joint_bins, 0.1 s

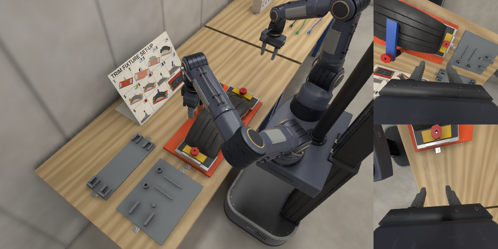R joints -73 30 -93 118 13 58 70, 348 -260 213, 0 0 -100, 100 -9 0, 50. L joints 63 36 92 96 -53 97 -133, 418 301 283, 0 -1 -100, -27 96 -1, 55. Torso joints 580. Base. Camera 65 834 1046, 35 -48 -80, -81 -58 -1

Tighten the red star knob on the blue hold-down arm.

128 128 128 128 128 128 128 116 132 127 130 128 128 128 126 127 128 128 128 128
